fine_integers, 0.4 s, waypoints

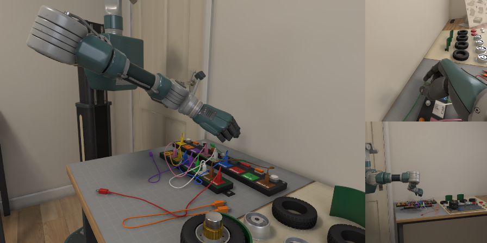R 587 -26 104, 24 69 -69, 95 -31 1, 7, tips 15 31 125, 16 63 125, 6 44 74, -10 40 66, -21 39 59. Base. Camera 810 -708 293, -50 84 -21, 86 52 3
58730,-2642,10359,-20461,-14844,-8929,682,1502,3127,12455,1586,6254,12488,650,4364,7436,-1010,3989,6598,-2118,3932,5931,0,0,0

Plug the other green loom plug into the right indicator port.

54308,2633,10284,-16097,-18341,-6993,669,1488,3139,12453,1577,6237,12482,572,4333,7420,-1023,4000,6548,-2085,3933,5950,-3,-3,-2
